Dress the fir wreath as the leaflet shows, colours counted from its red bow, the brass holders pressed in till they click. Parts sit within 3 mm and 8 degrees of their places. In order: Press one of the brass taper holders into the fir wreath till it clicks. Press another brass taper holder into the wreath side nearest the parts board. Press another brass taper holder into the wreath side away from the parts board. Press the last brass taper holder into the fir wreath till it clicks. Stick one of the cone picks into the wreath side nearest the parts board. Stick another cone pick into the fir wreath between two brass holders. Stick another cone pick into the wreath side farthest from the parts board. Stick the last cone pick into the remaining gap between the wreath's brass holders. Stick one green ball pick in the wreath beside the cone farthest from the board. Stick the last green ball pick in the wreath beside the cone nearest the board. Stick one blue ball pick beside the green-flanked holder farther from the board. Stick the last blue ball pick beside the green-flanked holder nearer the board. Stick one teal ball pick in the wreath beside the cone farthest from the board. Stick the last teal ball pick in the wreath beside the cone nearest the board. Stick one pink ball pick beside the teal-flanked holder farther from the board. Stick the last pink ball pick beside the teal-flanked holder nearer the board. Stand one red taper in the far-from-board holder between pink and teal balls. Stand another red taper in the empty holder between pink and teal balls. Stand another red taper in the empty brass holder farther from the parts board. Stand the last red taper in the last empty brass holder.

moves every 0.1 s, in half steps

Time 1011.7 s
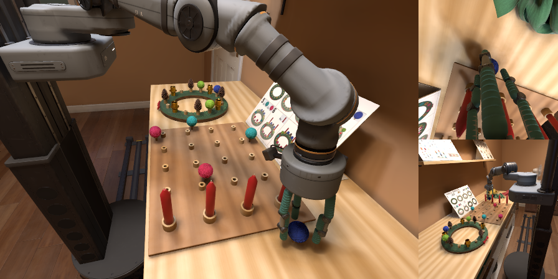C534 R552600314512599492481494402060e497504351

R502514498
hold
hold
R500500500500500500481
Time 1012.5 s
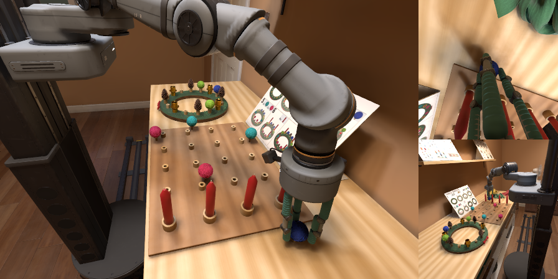C534 R552601314513599492481495402044e497506350

R500500500500500500495
hold
hold
R500498500
R500488500
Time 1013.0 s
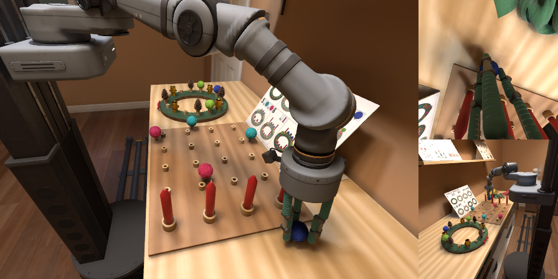C534 R552601314513599492481495402043e497506350

R500474500
R500448500500502500500
R500424500500506500500
R500404502502508500500
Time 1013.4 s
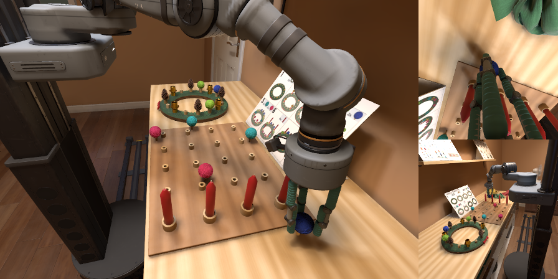C534 R552593313514599492480495402043e497496352

R498394502502508502500e494430513
R498390502500508502500
R498394510500508502500
R494412538502510502500
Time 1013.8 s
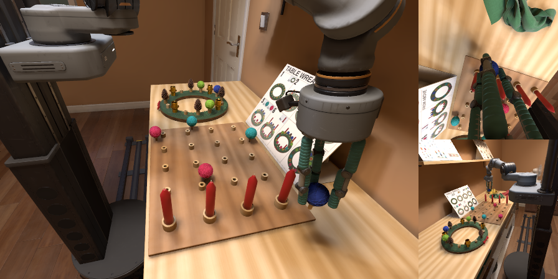C534 R552567314513599491473495404043e496481355

R489436569502512502500
R485466595500512502500
R483490609500510502500
R481504610500508502500
